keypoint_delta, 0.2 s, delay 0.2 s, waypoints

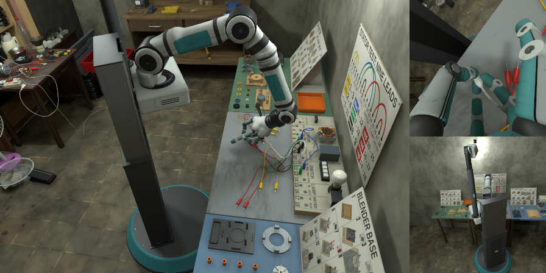R 125 931 1068, -63 70 33, 60 71 -37, 8, tips 0 -11 143, 88 -29 145, 9 8 144, -10 10 145, -89 -29 145. Base. Camera 1017, -5 66 75, 100 7 0

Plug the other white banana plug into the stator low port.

R501452520536543474529524475t500511493i501500499m491492493r509490492l501500500 B500500500
